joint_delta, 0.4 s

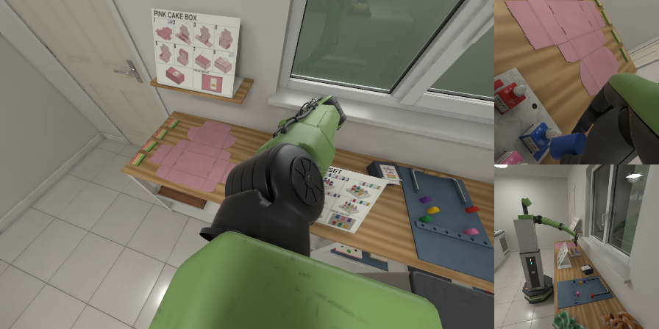R joints -52 67 31 54 44, 76 -739 923, 0 -31 -95, 96 25 -8, 11, tips 16 29 124, 15 64 125, 7 45 63, -10 43 56. Torso joints 841. Base. Head -72 56. Camera 74 -68 1584, 17 -53 -83, -95 -31 0

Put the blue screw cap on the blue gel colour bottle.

R501498497503498489t501511497i502489497m500500500r500500500 B540500500
